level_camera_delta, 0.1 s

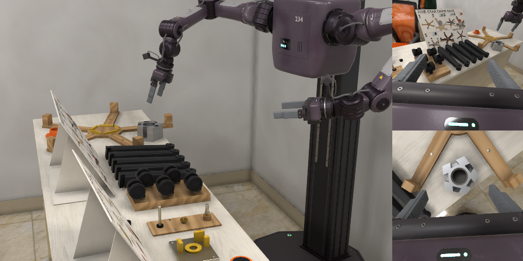R -169 552 2143, -31 95 8, 27 1 96, 110. L 262 455 1597, -93 15 34, 34 2 94, 110. Base. Camera 735, 0 31 95, 100 0 0

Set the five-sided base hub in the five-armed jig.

R490527508502500501500 L500500500500500500500 B500500500
